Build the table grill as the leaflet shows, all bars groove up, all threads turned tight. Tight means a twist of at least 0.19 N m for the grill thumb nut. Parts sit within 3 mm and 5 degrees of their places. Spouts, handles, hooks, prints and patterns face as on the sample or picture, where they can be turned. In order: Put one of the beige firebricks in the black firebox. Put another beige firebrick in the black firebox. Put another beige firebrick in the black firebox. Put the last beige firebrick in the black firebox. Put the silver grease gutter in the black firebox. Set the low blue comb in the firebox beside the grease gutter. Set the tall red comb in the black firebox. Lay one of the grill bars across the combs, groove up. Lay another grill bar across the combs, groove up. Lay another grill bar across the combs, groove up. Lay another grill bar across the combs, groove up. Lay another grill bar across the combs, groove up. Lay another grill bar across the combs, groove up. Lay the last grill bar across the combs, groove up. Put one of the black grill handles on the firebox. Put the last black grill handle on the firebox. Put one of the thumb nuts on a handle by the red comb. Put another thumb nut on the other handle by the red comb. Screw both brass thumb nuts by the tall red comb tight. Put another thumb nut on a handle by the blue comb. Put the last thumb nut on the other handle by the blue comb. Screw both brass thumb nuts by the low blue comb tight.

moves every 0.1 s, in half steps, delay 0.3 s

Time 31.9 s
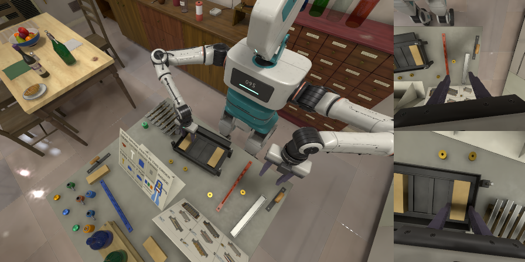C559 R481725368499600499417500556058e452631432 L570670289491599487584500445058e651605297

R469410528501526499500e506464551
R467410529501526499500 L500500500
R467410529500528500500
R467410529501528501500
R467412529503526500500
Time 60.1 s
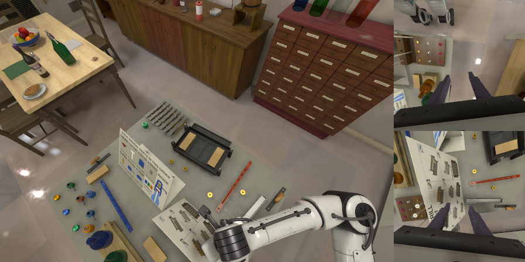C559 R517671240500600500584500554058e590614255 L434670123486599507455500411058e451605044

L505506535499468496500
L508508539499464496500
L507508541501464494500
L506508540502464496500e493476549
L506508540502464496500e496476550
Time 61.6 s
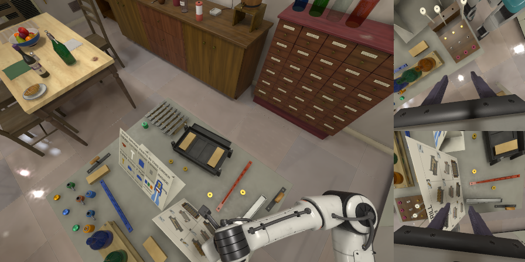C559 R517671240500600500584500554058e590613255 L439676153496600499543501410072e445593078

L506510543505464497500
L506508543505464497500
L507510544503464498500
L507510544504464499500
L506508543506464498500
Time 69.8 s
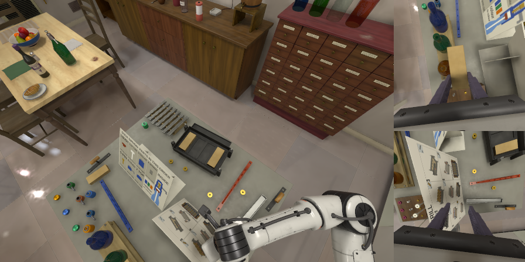C559 R517671240500600500584500554058e590614255 L442688200485598515568499573049e448605116

L473476399
L472476402
L472474402
L473474399498500501500
L473474399
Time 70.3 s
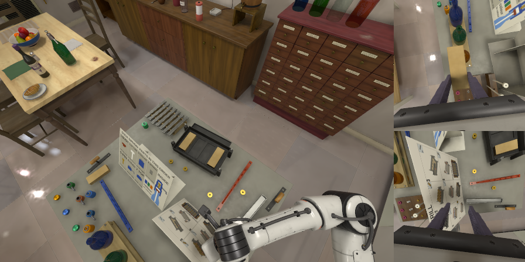C559 R517671240500600500584500554058e590614255 L436677174485598515568499573049e442599090

L472474402e515512404
L473476404e520516410
L475478410e521522416
L480482431
L486488453
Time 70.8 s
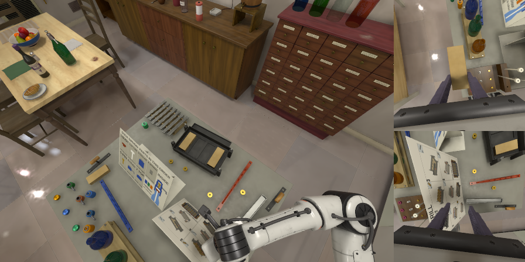C559 R517671240500600500584500554058e590614255 L429670148485598515568499573049e444601062

L494494477
L497496492
hold
hold
hold
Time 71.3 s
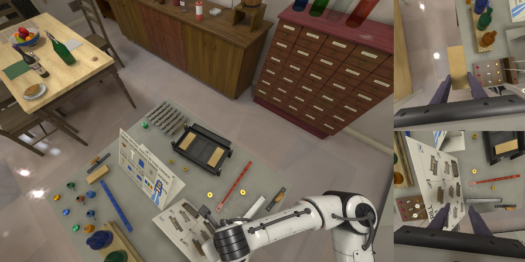C559 R517671240500600500584500554058e590614255 L424667131485598514568500573049e448606048

B499500496
B498500489
B496500481
B494500473
R503500500 L501498502 B493500466
B492500459
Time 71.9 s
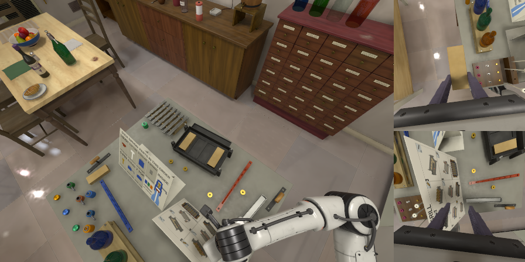C559 R519671240500600500585500553058e592614254 L425666133485598514569500572049e447606049

B490501452
L501498501 B489501446
B488501440
R503500500 L501498501 B486501435
B485501430
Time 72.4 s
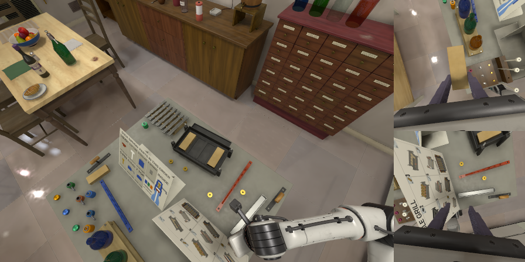C559 R539671242500600500591500541058e613614246 L430666149487598516578500562049e441606063

B485501426
B485501423
B484501420
B483501419
B483501418
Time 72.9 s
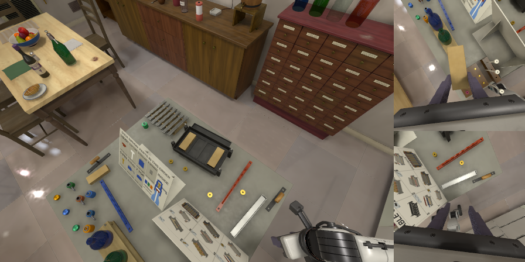C559 R575671237500600500599500516058e648614222 L446666174492598519591500541049e434606089

B483501417
B483501417
B483501419
B484502421
L500498500 B485502424
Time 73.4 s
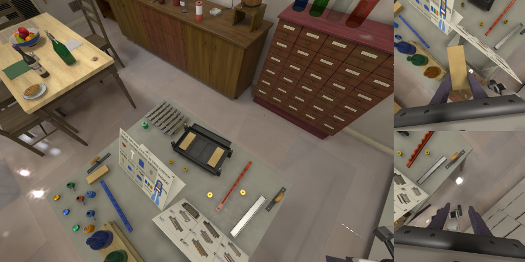C559 R615671220500600500599500485058e680614183 L473666200498598520599500511049e436606122

B485501427
B486500431
B487501436
B488501442
B489501447
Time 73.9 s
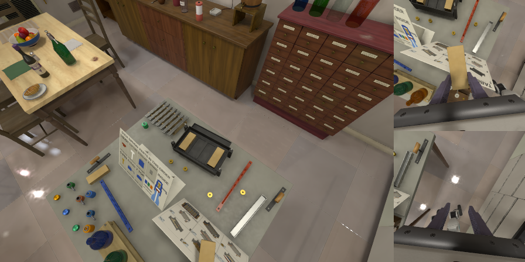C559 R646671193500600500590500457058e698614138 L505667215504598520598500481049e447606151

B490500453
R500500500 L500498500 B492500460
B494500468
R499500503 L498498501 B495500475
B496500483
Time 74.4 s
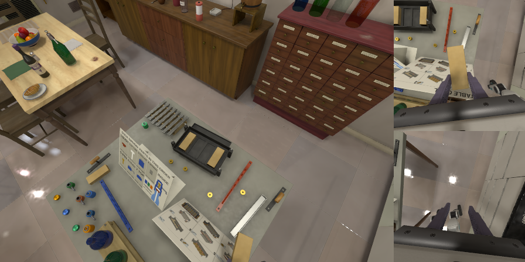C559 R664671167500600500579500439058e702614103 L531666219508598519592500460049e460606170

R498500501 L497498499 B498500491
B502500494
B511500488
B523500475
R505502502 B535499461
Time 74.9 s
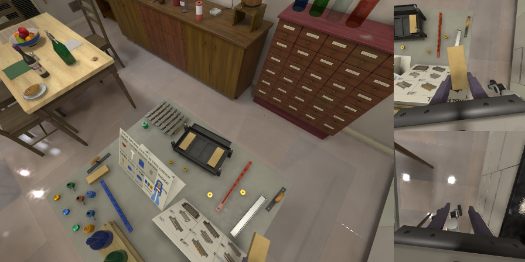C559 R669671157500600500573500432058e702614090 L541666219510598518588500453049e466606176

L506500504 B545498449
B554497440
R502502499 B560496433
B563496429
B564496428
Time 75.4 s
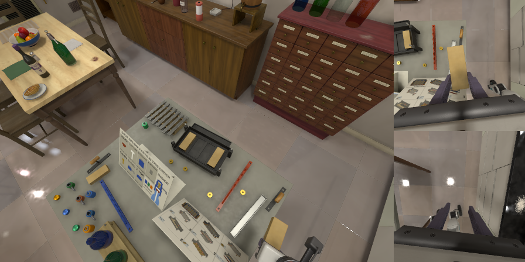C559 R681671158500600500565500424058e707614088 L561666235512598517582500443049e481606200

L502498499 B562496431
B557496436
B550497444
B540498454
B529499466
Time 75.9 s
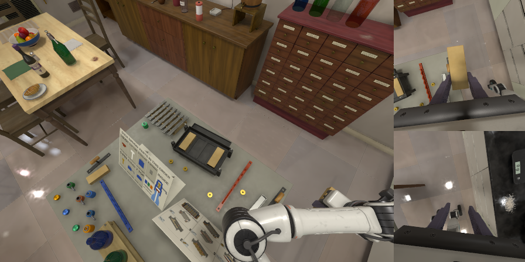C559 R711671156500600500543500410058e718614081 L615667261516598513564500424049e530606248

L494496498 B518499479
R497498500
L496496499 B505500501
B511501504
B521501505
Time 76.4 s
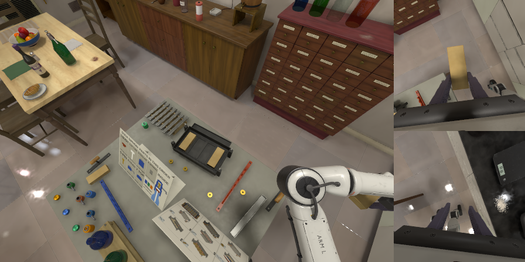C559 R729671150500600500529500404058e723614075 L650667270517598511552500414049e564606270

R505502504 B530500506
B537500508
B544500509
B550500511
B555501512
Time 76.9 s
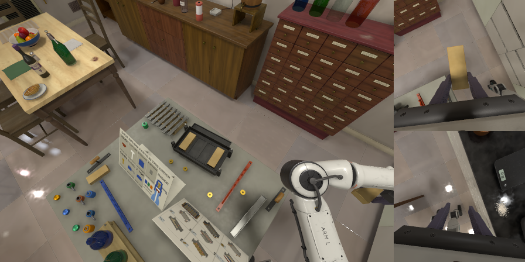C559 R735671157500600500530500405058e730614082 L655666275518598511553500415049e568606275

B559501513
B563501514
B567501514
B569501515
B570501515
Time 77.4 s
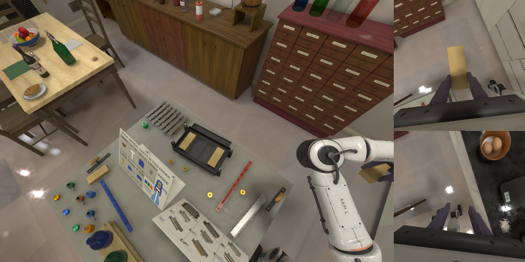C559 R755671180500600500534500406058e754614106 L670666295517598512556500417049e584606291

B571501515
B570501515
B568501515
B566501515
B563501514
